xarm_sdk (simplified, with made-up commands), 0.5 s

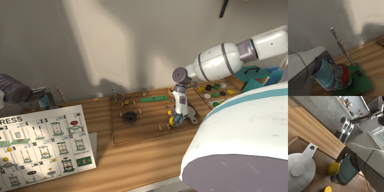R 331 -539 42, 20 16 -97, -64 76 0, 26, tips 22 25 153, 22 89 155, 9 54 83. L 844 -134 143, 0 -1 -100, -86 50 -1, 34, tips 23 -20 153, 21 -94 155, 8 -55 79. Base. Head -52 42. Camera 181 -66 638, 46 -59 -66, -79 -62 0
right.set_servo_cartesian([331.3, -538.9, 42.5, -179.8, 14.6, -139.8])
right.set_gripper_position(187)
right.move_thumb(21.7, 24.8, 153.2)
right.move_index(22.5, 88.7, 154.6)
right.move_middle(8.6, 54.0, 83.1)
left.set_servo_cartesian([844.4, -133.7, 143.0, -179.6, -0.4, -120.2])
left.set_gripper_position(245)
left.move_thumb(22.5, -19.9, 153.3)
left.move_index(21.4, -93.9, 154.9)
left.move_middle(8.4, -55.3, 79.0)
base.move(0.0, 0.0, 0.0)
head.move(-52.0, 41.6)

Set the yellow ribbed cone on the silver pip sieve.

right.set_servo_cartesian([351.5, -524.3, 116.2, -179.7, 14.6, -139.8])
right.set_gripper_position(84)
right.move_thumb(22.7, 38.9, 151.0)
right.move_index(24.3, 75.0, 151.6)
right.move_middle(8.6, 56.0, 78.3)
left.set_servo_cartesian([843.9, -134.0, 157.0, -179.5, -0.4, -120.2])
left.set_gripper_position(274)
left.move_thumb(22.5, -16.5, 153.4)
left.move_index(21.2, -97.0, 154.7)
left.move_middle(8.4, -55.4, 79.0)
base.move(-0.1, -0.1, 0.0)
